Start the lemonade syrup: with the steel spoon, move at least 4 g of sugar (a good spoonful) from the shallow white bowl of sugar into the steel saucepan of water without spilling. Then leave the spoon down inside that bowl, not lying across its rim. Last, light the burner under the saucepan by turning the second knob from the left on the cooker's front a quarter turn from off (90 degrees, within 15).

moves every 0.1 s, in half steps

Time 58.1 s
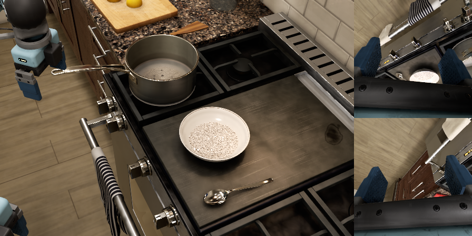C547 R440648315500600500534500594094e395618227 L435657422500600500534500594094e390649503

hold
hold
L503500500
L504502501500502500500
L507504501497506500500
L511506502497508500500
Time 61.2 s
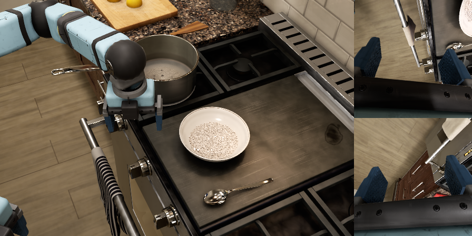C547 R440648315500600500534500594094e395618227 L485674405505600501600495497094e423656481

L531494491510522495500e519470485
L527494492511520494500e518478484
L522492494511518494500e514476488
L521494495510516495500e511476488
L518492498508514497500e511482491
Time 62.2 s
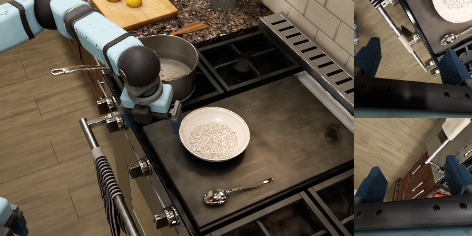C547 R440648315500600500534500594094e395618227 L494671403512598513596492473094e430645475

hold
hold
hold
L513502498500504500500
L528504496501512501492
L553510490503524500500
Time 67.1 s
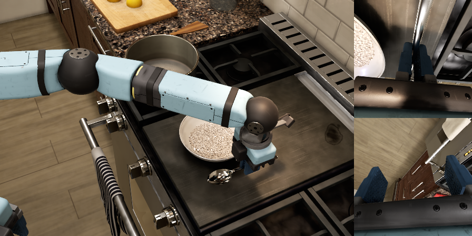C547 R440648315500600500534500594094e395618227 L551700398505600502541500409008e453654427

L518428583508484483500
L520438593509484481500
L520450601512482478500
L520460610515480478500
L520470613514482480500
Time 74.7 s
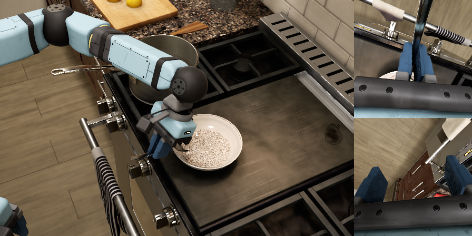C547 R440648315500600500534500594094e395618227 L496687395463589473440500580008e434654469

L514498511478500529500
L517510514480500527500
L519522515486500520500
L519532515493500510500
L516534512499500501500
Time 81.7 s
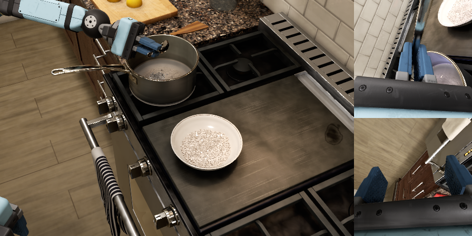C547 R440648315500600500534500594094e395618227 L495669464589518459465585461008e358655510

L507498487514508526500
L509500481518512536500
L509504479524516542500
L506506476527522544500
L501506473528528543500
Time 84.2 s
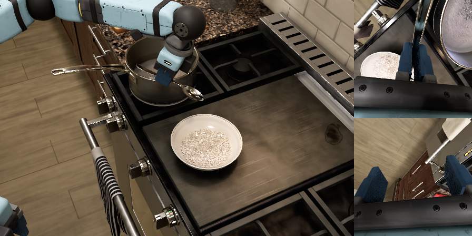C547 R440648315500600500534500594094e395618227 L500677445469595507544508589008e423644482

L541514489510558498500e532490467
L545520482508560497500
L550524476508558497500
L550542465506544497500
L544560456503528497500
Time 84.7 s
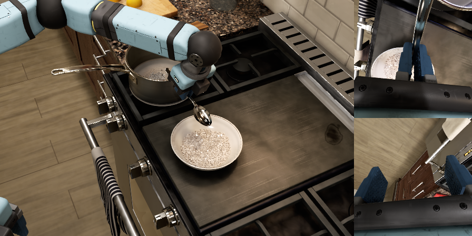C547 R440648315500600500534500594094e395618227 L512684439480594527583501556008e433644472

L530568462503514497500
L518566473
L512556478499500499500
L512544478
L511530480497500497500
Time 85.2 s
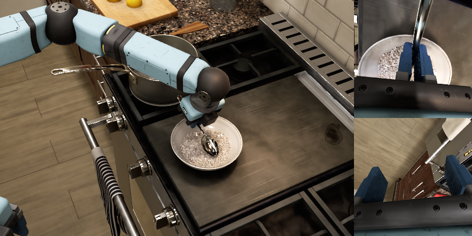C547 R440648315500600500534500594094e395618227 L518700431483594529586500551008e438650464

L508520486497500497524
L504508493
L500502497
hold
hold
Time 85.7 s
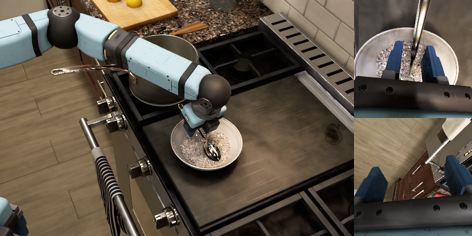C547 R440648315500600500534500594094e395618227 L519703429484595528586500551032e439651463

hold
hold
hold
hold
hold
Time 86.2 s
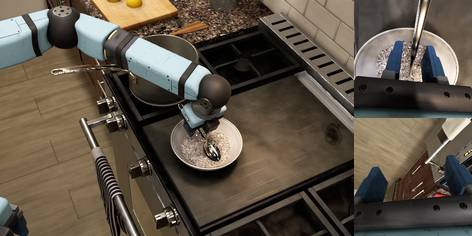C547 R440648315500600500534500594094e395618227 L519703429484595528586500551032e439651463

hold
L500490500
L499474501e501484501
L493450502e493474510
L479434502500502500503
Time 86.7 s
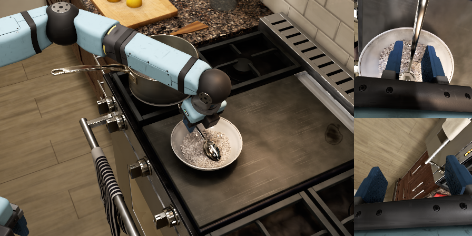C547 R440648315500600500534500594094e395618227 L518697429484595528586500551032e438648464

L445438509510512498500
L414452515518524495505
L397476519527536492500
L393498517532544492500
L392516516535546492500e438498560
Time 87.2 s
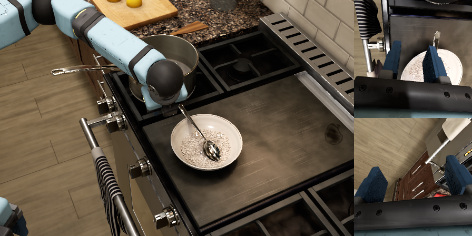C547 R440648315500600500534500594094e395618227 L496687432499588548596487525037e425645480

L394526516536548490504e438502557
L399534514536548490500e441508548
L401540514535548492500e443510543
L406544516535548492500
L410548514535548489500
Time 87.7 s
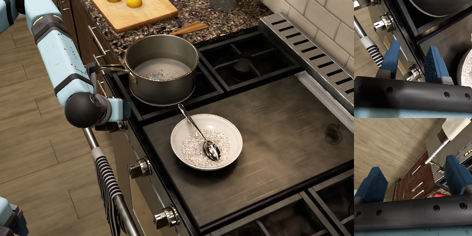C547 R440648315500600500534500594094e395618227 L468696437534566567594477474041e408646494

L413552514535548489500
L420554515535546489500
L427558516535546489500
L434562518534548491500
L447566521534548491500
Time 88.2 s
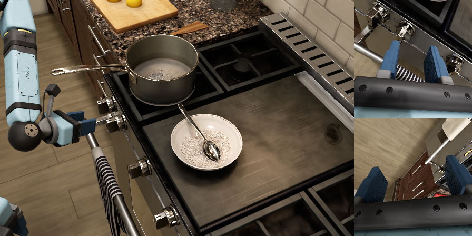C547 R440648315500600500534500594094e395618227 L447711441570538560569485429041e395650501

L461568524534544491500
L485566530528536491500
L511562532520528494500
L531548532510516498500
L543534530
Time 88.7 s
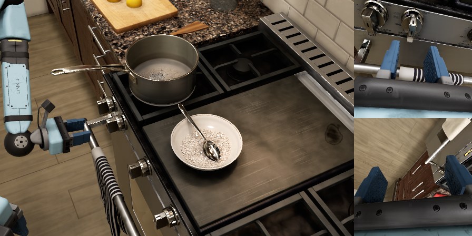C547 R440648315500600500534500594094e395618227 L445728449588521542543500410041e392651502

L548522528500500500500
L547514525
L543510521
L540510519
L533508515
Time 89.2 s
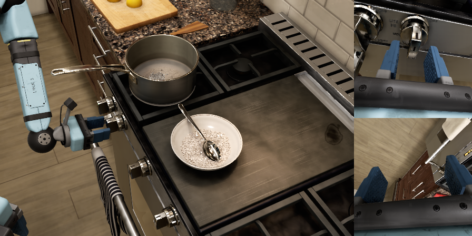C547 R440648315500600500534500594094e395618227 L457733456588521542543500410041e393652502

L524504512500500500460
L511500505
L504500501
hold
L500500500
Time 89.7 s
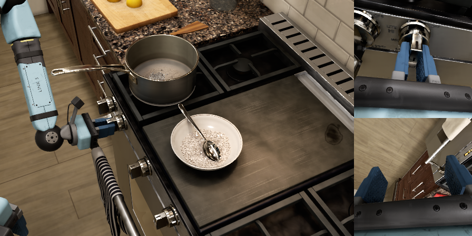C547 R440648315500600500534500594094e395618227 L461733457588521542543500410015e393652502

hold
hold
L500500500494500497500
L500500500484500493500
L500500500473500488500
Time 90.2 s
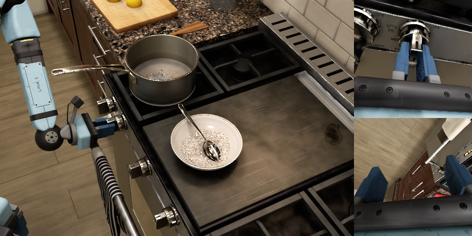C547 R440648315500600500534500594094e395618227 L461733457589521541543494410015e393651502

L500500500461500483500
L501500499454500479500
L500500500451500476500
L500500500448500476500
L500500500448500476500
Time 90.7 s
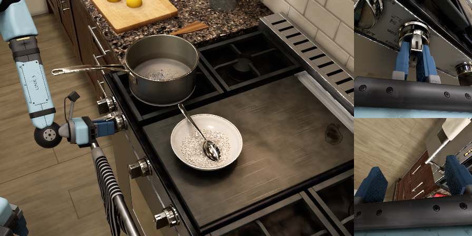C547 R440648315500600500534500594094e395618227 L461733457593518533537449422015e391651503

L500500500448500476500
L500500500450500477500
L500500500450500477500
L500500500448498476500
L500500500448498476500
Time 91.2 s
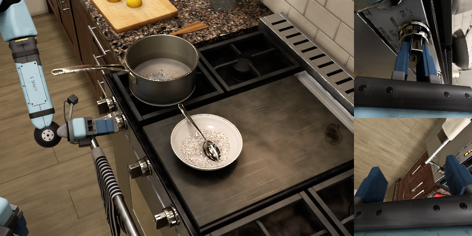C547 R440648315500600500534500594094e395618227 L461733456596510526521412457015e391651503

L499500501451498476500
L499500501453498477500
L499500501458498480500
L499502501470498485500
L499502501481498491500
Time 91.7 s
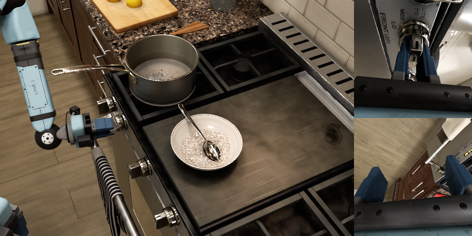C547 R440648315500600500534500594094e395618227 L461732456597501523502400496015e393653502

L499502501490500496500
hold
hold
L499502501501500501520
hold
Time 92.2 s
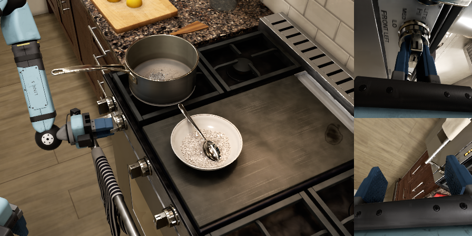C547 R440648315500600500534500594094e395618227 L461732456597500523500400500015e393653502

hold
hold
L499500499500500500503
L489500498
L477500495500498500510
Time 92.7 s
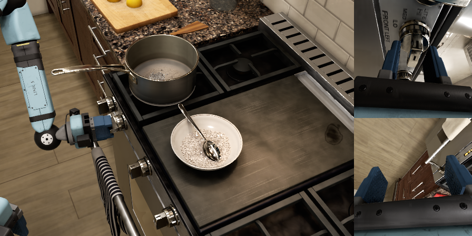C547 R440648315500600500534500594094e395618227 L460733456597500523500400500038e393653502

L454500490
L436500484500500500520
L427500481
L430500484500500500507
L449500487
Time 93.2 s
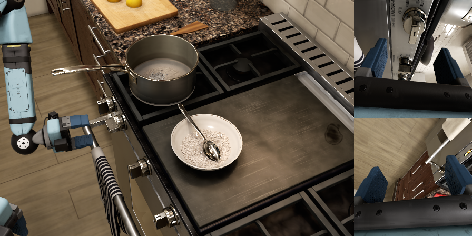C547 R440648315500600500534500594094e395618227 L445733452597501524501400500076e392653502

L470500494
L487500496
hold
L500500500
hold
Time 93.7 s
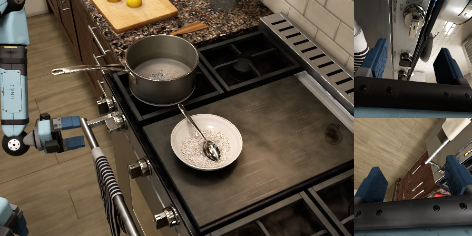C547 R440648315500600500534500594094e395618227 L439733451597501524501400500076e392654502

hold
hold
hold
hold
hold
